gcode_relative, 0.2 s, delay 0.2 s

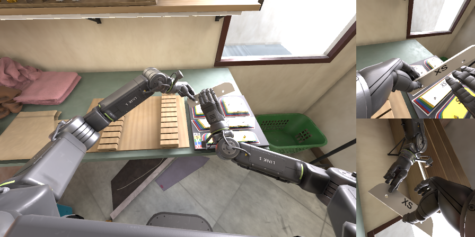R 536 -79 199, 97 -6 -24, 23 58 78, 63, tips 13 2 104, 18 77 105, 4 77 105, -10 78 102, -23 79 90. L 585 -27 164, -23 -70 -67, -97 13 19, 0, tips 12 -34 105, 21 -46 106, 6 -46 105, -9 -36 47, -18 -35 43. Base. Head 4 51. Camera 130 5 582, 63 5 -78, 8 -100 0

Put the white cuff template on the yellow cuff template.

T1 G91 G1 X14.3 Y-1.1 Z-3.8 A0.1 B-0.1 C-0.1 S63.1
